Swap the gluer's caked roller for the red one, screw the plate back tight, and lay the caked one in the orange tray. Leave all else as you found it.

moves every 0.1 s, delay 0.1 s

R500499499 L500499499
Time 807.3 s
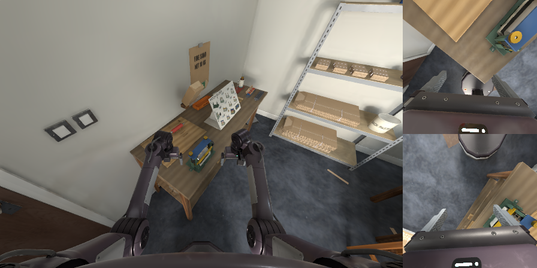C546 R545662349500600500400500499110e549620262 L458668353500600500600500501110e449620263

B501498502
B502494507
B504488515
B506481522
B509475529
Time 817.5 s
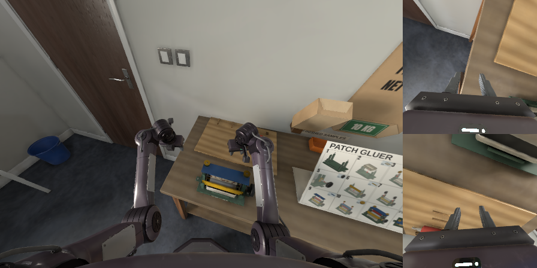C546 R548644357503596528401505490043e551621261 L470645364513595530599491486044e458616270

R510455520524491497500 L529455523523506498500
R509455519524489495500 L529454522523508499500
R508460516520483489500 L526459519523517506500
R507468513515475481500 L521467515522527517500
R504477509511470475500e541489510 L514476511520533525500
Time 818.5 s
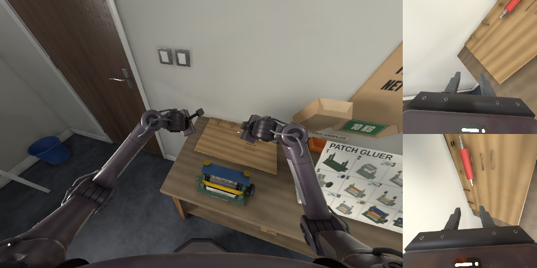C546 R554614371500568573468569436043e587614264 L490615380523568570527565429044e420601284

R501492501503470467500 L503492503515535536500
R501492501503470466500 L503492502515535536500
R501492501503470466500 L504491502515534536500
R501492501503471466500 L504491502516533537500
R501492502503471465500 L504492502516533537500
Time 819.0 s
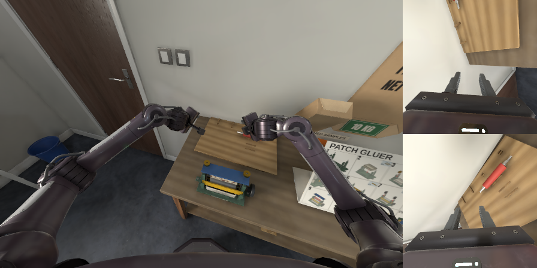C546 R555610372500564577552566446043e605598268 L493611382524564573436567462044e411585291

R501492502503471465500 L504492502515533538500
R501492501503472465500 L504492502515533538500
R501492501503472464500 L504492502516532538500
R501492501503473464500 L504492502516531539500
R501492501503475465500 L504492502516531539500
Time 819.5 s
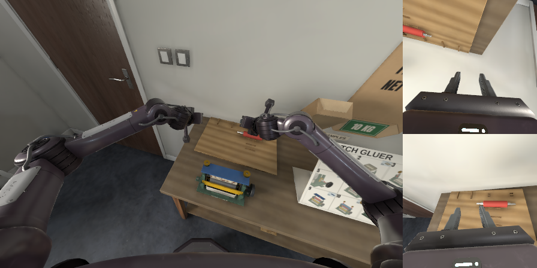C546 R556606374499560580599512492043e615585270 L495607384525560576404504528044e408570296

R500494501502479471500 L503493501513526532500
R499495500501486481500 L501495500509517522500
R499497500501492490500 L500497500505509512500
R499498499500497496500 L500498499502504505500
hold
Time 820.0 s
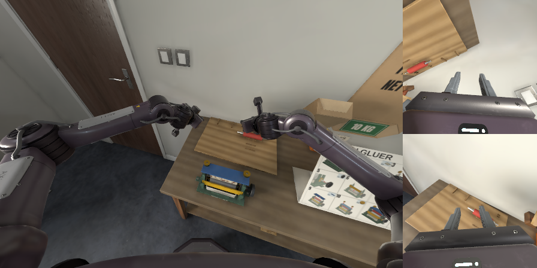C546 R557604375499558582594473520043e618578270 L497604385526557578428457555044e408560298

hold
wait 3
R499499498 L499499498
hold
R499498498
hold
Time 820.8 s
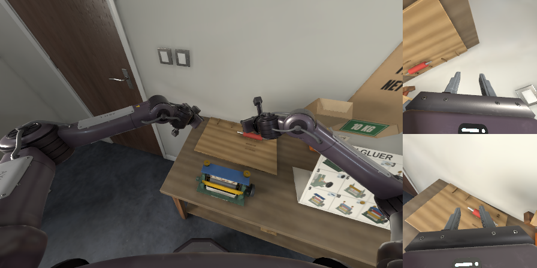C546 R556604374499558581594473520043e618578271 L497604385526557578429457555044e408559298

hold
R499500495499503505500 L500499496500502502500
R498501490496508511500 L500500492499504506500
R498502482492516520500 L502501487497507511500
R497503477489524528500e483517513 L504502482496510515500
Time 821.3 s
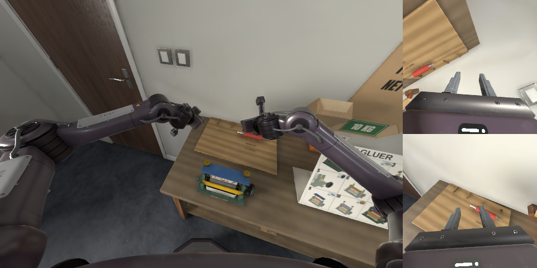C546 R556604371499561579598486512043e617579271 L497605383525560576434453559044e408559299

R497503476489526528500e480517515 L505502479495513517500
R497503477490525526500e493491514 L505503477495514518500
R497503477489526524500e511459514 L505503476495515518500
R498502476489528523500e514445513 L505503475494517518500
R499502476489529523500e510450508 L505503475493518519500
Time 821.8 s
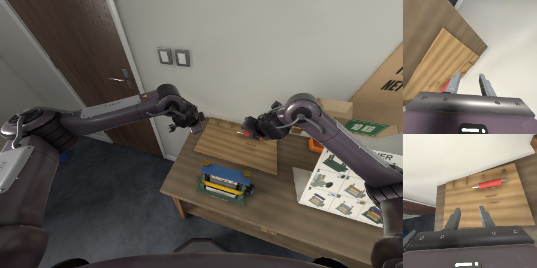C546 R555606359500576565587532463043e615576277 L500607371521574563470443577044e414552302

R498503474488531523500e506456506 L505503473493520519500
R498504473487535523500e502460506 L506503471492523519500e519482506
R497503471487539523500e499463504 L506504469490525519500e522468504
R496502469486542522500e498466503 L507503467489527518500e523461501
R497503468486544521500e496470503 L506503465489529517500e525465499
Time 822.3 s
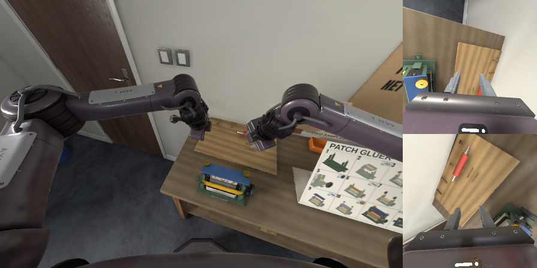C546 R554609344500589546526544414043e618551279 L504609355514590542526456586044e423540305

R496503468486546518500e495474503 L507503465488531516500e527463496
R496502468485547516500e494474503 L507503465488531514500e528466494
R496502468485547513500e493471501 L506503466487531512500e525478496
R496502468486547510500e492469500 L505503467487529510500e524483496
R496502469486548508500e490468498 L504502472488525507500e522486496
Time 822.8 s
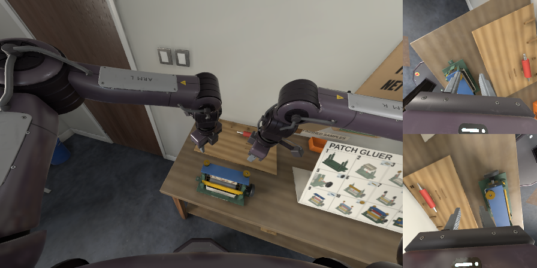C546 R552611327500598519438515423043e616535280 L508611337505599514579488560044e436522303

R496502471487544505500e490471498 L504501478491520505500
R497503477490535503500e490479499 L502503485494513503500
R498505485493524501500e495491501 L500506491496508501500
R498506492496512500500 L500507495
R498506496499504500500 L500505498499501500500
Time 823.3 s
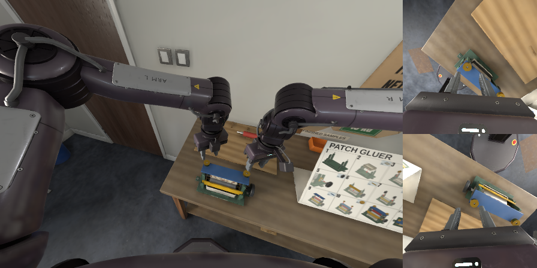C546 R552613316500600500403500476043e612522278 L509613329500600501593500536044e444518302

R499503499 L499502499
hold
hold
hold
hold
hold
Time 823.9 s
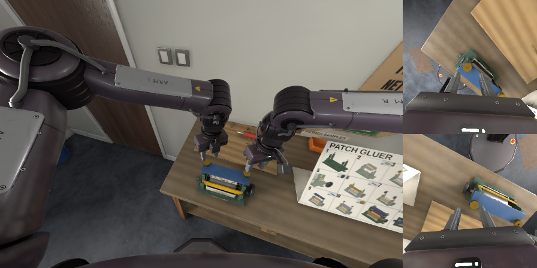C546 R551614315500600500402500478043e612523279 L510614328500600500594500535044e444519302

R497504499 L498504499
R494509500 L496509499
R492515501 L494516500
R491520501 L493521500
R493521501 L495521499
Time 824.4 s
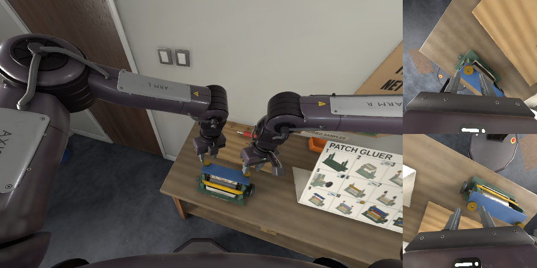C546 R549619316500600500403500478043e610524282 L508620329500600500594500535044e444521303

R496518500500500500470 L497517499500500500470
R498514499 L498514499
R499510498500500500460e497502505 L499510498501500500460
R499505498500500500462 L499505498501500500460
L499501499500500499470
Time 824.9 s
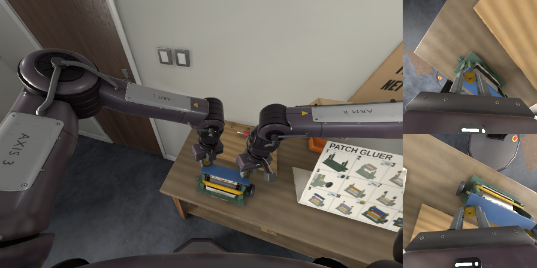C546 R548628316500600500403500478027e608528286 L507628329499600500593500535027e444526305

hold
R498502499500496500500 L499501499500496500500
R498502499500475500500 L499501499500475500500
R499501499500453500500e496495501 L499501499500453499500
R498501499500443500500 L499500500500443499500
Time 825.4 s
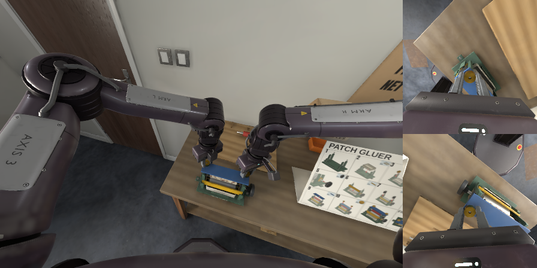C546 R548628317500600500411500454027e607528287 L507628329499600500581500558026e443528306

R498501499500441500500 L498500499500441499500
R498501499500441500500e499502502 L498500499500441499500e498506502
R498501499500441500500 L498500499500442499500e501500500
R498501498500441500500 L498500499500442500500e501501500
R498501498500441500500e501504501 L498500499500442500500e500504501
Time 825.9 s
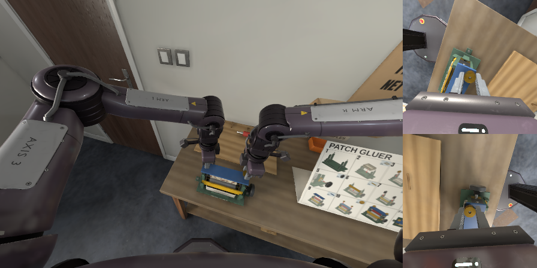C546 R548628317500600500502500400027e606526286 L507628329500600500484500599026e441532307

R498501498500441500500 L498500498500442500500e501503501
R498501498500441500500 L498500498500442500500e502500500
R498501498500441500500e500504502 L498500498500442500500e501501500
R498501498500441500500 L498500498500441500500e502500500
R498501498499441500500 L498500498500441500500e501500500
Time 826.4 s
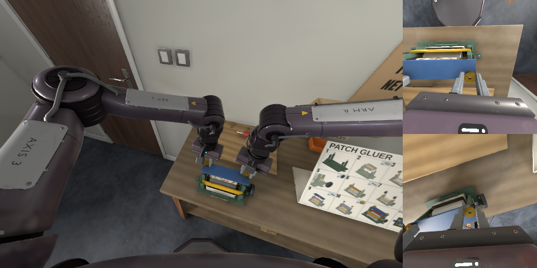C546 R548628316500600500590500457027e607526286 L507628329500600500404500529026e441533307

R498501498499441500500e499502502 L499500498500442500500e502501501
R498501498500442500500 L499500498500442500500e502500500
R499501498500441500500 L499500498500442500500e501500500
R499501498500441500500e499502502 L499500498500442500500e502500500
R499501498500441500500e502508503 L499500498500442499500e500504500
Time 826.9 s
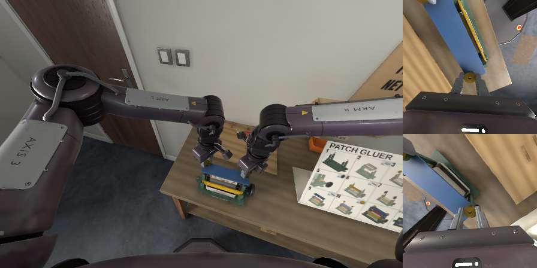C546 R548627316500600500578500562027e606524286 L507628329500600500432500427026e441532307

R499501498500441500500 L500500498500442499500e500503501
R499501498500441500500 L500500498500442500500e501504501
R499501498500441500500e499503502 L500500499500442500500e502500500
R499501498500441500500 L500500499500442499500e501500500
R499501499500441500500 L500500499501442499500e500501500
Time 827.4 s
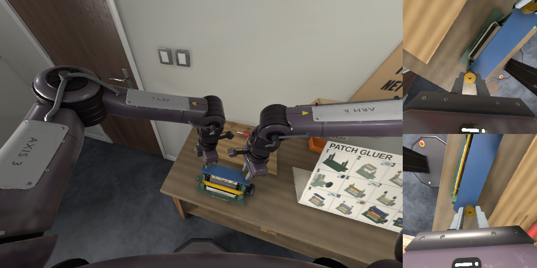C546 R548628316500600500479500598027e607526286 L507628329500600500535500406026e442533307

R499501499500445500510 L500500499501446500510
R499501499500466500509 L499500499500466500500
R499501499500488500500
hold
hold
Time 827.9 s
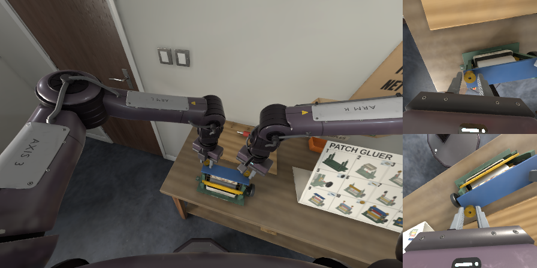C546 R548627316500600500425500566034e606523286 L507628329500600500584500445036e441535307

hold
L499499499
hold
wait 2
R499499499500524500500 L499500499500524500500e504490498
R499499499500549500500 L499500499500549500500
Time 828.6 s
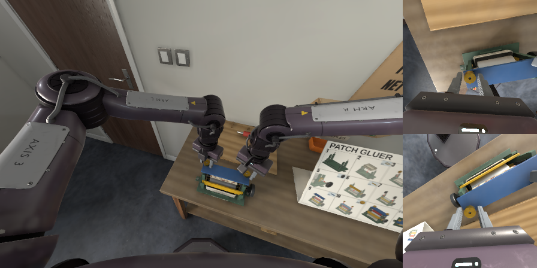C546 R548628316500600500425500566036e606524286 L507628329500600500583500445036e441535307

R499500498500557500500 L500499499500557500500
R499500498500558500500 L499499498500558500500
R499499499500558499500 L499499499500558500500e507484495
R499499500500558499500 L499499499500558499500
R499499499500558500500e501506501 L499499499500558500500e509484494
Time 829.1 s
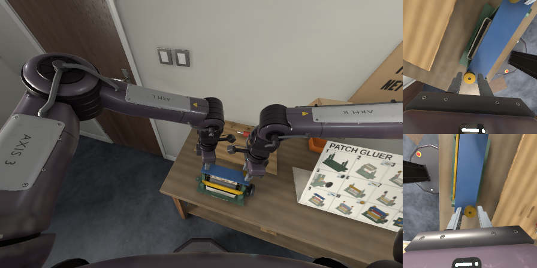C546 R548628316500600500518500598036e608529286 L507628329499600500496500400036e444526305

R499500498500559500500 L499500499500558500500
R499499499501558500500 L500499499500558500500e511484493
R499499499500558500500 L499499499500558500500
R499499499500558500500e500506502 L499499499501558500500
R499500499500558500500 L499499499500558499500
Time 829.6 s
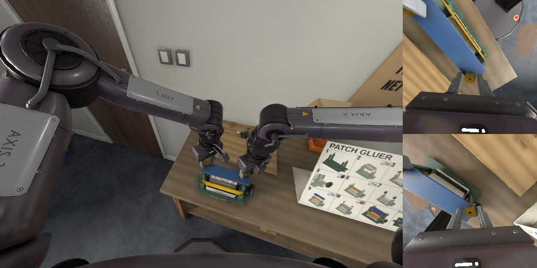C546 R548628316500600500596500527036e610533286 L507628329499600500408499460036e449517301

R499500499500558500500e500504501 L498499499500558500500
R499499499500558499500e497495502 L499500499500558500500e509493494
R499499499500558499500 L499499499500558500500e503500499
R499499499500558500500 L499499499500558500500e499503502
R499499499500558500500 L499500499500557500500e500502501
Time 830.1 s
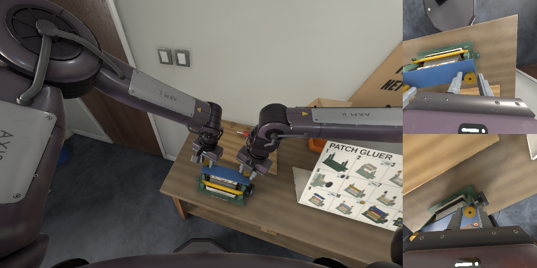C546 R548628316500600500567500426036e609533286 L507628329500600500424500565036e453512298

R499499499500558500500e497496501 L500500499500558500500e501501501
R499500498500558500500 L499499498500558500500e502500500
R499499499500558500500e499501502 L499499499500558500500e501500500
R499499499500558500500 L499499499500558500500e500502501
R499499499500558500464e498497502 L499500499500558500464e500501500
